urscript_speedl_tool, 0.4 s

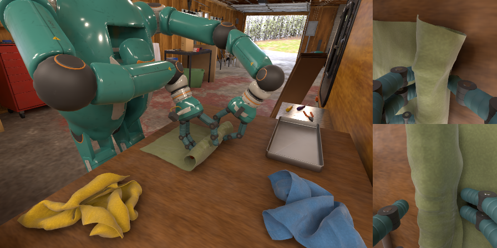R 63 302 525, 44 85 -28, -73 53 44, 60, tips 0 -39 145, 12 38 147, -12 37 147. L 130 305 612, -44 86 27, 74 51 -44, 24, tips 0 22 145, 12 -19 146, -12 -20 147. Base. Camera 1138, 1 41 91, 100 -3 0

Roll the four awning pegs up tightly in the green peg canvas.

speedl(in_tool([0.010, -0.003, 0.001, -0.30, 0.00, 0.00]), a=5) # right
rq_move(133) # right
set_thumb([0.000, 0.002, 0.000]) # right
set_index([0.000, 0.000, 0.000]) # right
set_middle([0.000, 0.000, 0.000]) # right
speedl(in_tool([0.000, 0.000, 0.000, 0.00, 0.00, 0.00]), a=5) # left
rq_move(236) # left
set_thumb([0.000, 0.000, 0.000]) # left
set_index([0.000, 0.000, 0.000]) # left
set_middle([0.000, 0.000, 0.000]) # left
set_base([0.000, 0.000, 0.000])
